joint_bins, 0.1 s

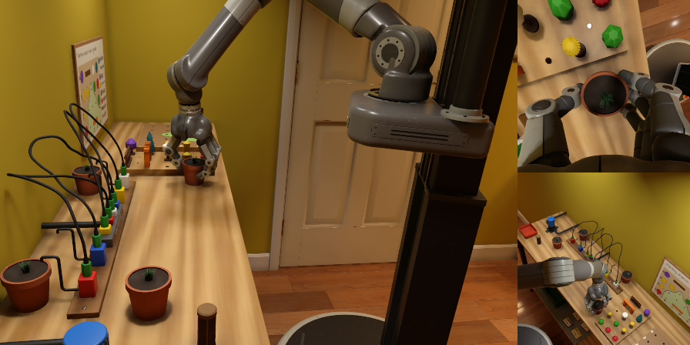R joints 33 57 43 107 126 -59 68, 582 -43 50, 0 -20 -98, -100 -1 0, 59, tips 0 -41 175, 30 32 177, 0 41 178, -30 29 177. Torso joints 830. Camera 190 1060 481, 17 -92 -35, -98 -20 6

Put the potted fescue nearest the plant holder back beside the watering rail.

129 125 129 129 131 127 127 74 128 127 129 128 129 129 128 130 129 128 129 128 128
